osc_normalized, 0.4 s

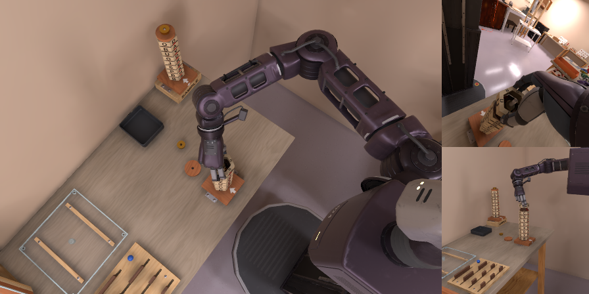R 398 -2 261, -17 -10 -98, -50 86 0, 53, tips 12 6 105, 20 72 105, 5 72 105, -8 36 47, -18 35 42. Base. Camera 263 178 1083, 20 -25 -95, -79 -61 0

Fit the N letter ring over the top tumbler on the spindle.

[0.003, -0.001, -0.019, 0.000, 0.000, 0.000, 0.04, 0.000, 0.000, 0.000, 0.000, 0.000, 0.000, 0.000, 0.000, 0.000, 0.000, 0.000, 0.000, 0.000, 0.000, 0.000, 0.000, 0.000, 0.000]
